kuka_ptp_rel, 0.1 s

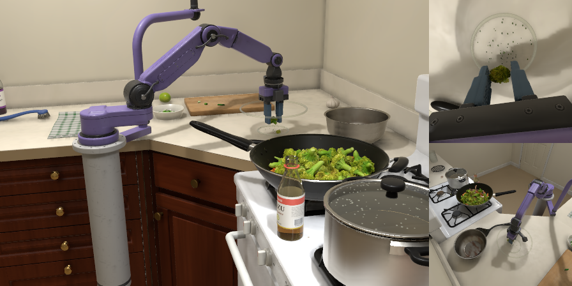R joints -47 -14 51 67 0 62 95, 329 530 965, 0 0 -100, 56 83 0, 34. Camera 1167 -988 1463, -56 77 -32, 81 58 -3

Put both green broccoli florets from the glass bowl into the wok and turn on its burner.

PTP_REL {A1 -0.15, A2 0.41, A3 -1.68, A4 -1.95, A5 0.01, A6 3.62, A7 -0.27}
GRIP(31.5)
